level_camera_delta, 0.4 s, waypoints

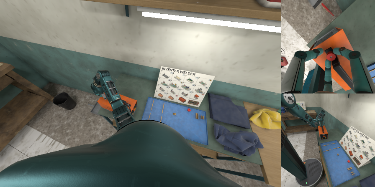R -297 656 397, 0 100 1, 100 0 6, 33, tips 0 -24 152, 22 13 152, -22 13 153. Base. Camera 804, 0 84 54, 100 0 0

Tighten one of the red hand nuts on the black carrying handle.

R501500504500536500489t500507498i493496497m507496497
